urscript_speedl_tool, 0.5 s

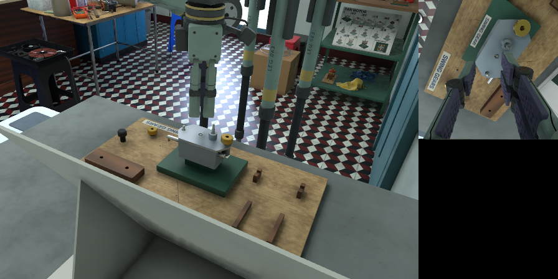R 0 286 557, 0 100 -1, 6 -1 -100, 34. Camera 437, 3 55 83, 100 -5 0

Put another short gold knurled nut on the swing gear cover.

speedl(in_tool([-0.132, -0.136, 0.056, 0.00, 0.00, -0.82]), a=5)
rq_move(183)
